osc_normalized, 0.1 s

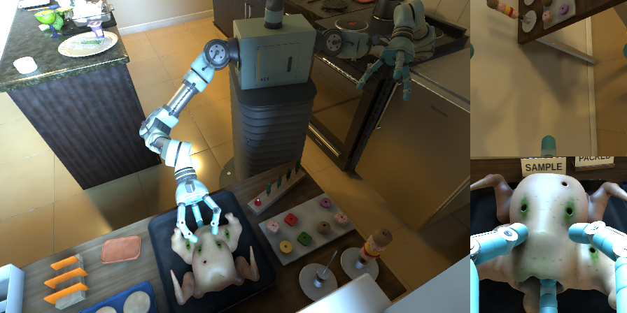R 658 -330 77, 88 20 -44, -2 -89 -45, 46, tips 0 -31 147, 26 15 147, -27 15 146. L 360 281 264, 68 -44 -58, -71 -61 -36, 142, tips 0 82 147, 71 -41 147, -71 -41 147. Base. Camera 1000 -273 739, -67 7 -74, 15 99 -4

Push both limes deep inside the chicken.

[0.009, -0.001, -0.005, 0.000, 0.000, 0.000, 0.36, 0.000, 0.000, 0.000, 0.000, 0.000, 0.000, 0.000, 0.000, 0.000, 0.000, 0.000, 0.000, 0.000, 0.000, 0.000, -1.00, 0.000, 0.000, 0.000, 0.000, 0.000, 0.000, 0.000, 0.000, 0.000, 0.000, 0.000, 0.000]
